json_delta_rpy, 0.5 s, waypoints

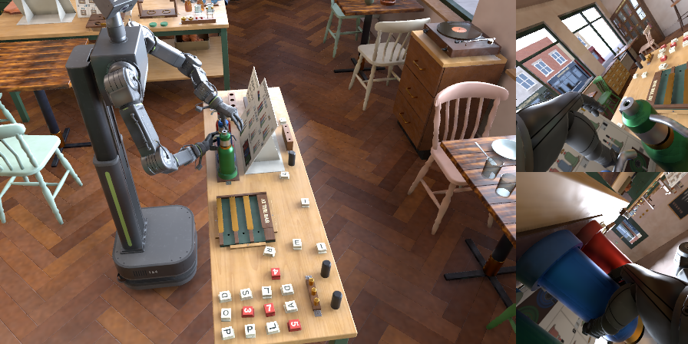R 438 -38 111, 100 -1 0, 1 100 0, 63, tips 12 2 104, 18 78 105, 4 79 105, -11 79 102, -24 80 90. L 474 -98 233, 27 -20 -94, -74 57 -34, 68, tips 10 0 105, 20 -81 106, 5 -81 105, -8 -33 55, -18 -33 50. Base. Camera 414 -1614 1312, 8 74 -66, 99 -12 -1

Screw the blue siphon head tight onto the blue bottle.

{"right": {"position": {"x": 0.2, "y": 0.0, "z": -0.2}, "rotation": {"roll": -0.1, "pitch": 0.1, "yaw": 0.1}, "grip": 0.61, "thumb": {"thumb_x": 0.3, "thumb_y": 33.8, "thumb_z": -4.9}, "index": {"index_x": 0.0, "index_y": -17.5, "index_z": 0.1}, "middle": {"middle_x": -0.2, "middle_y": -8.7, "middle_z": -0.5}, "ring": {"ring_x": 0.6, "ring_y": -5.5, "ring_z": 0.9}, "little": {"little_x": 0.0, "little_y": -2.5, "little_z": 1.2}}, "left": {"position": {"x": -19.9, "y": 23.0, "z": 33.4}, "rotation": {"roll": 4.7, "pitch": 6.5, "yaw": -1.7}, "grip": 0.65, "thumb": {"thumb_x": 3.1, "thumb_y": -11.2, "thumb_z": -0.2}, "index": {"index_x": -0.1, "index_y": 8.0, "index_z": 0.0}, "middle": {"middle_x": 0.0, "middle_y": 8.8, "middle_z": 0.0}, "ring": {"ring_x": 0.0, "ring_y": 0.0, "ring_z": -1.0}, "little": {"little_x": 0.0, "little_y": 0.0, "little_z": -1.0}}}
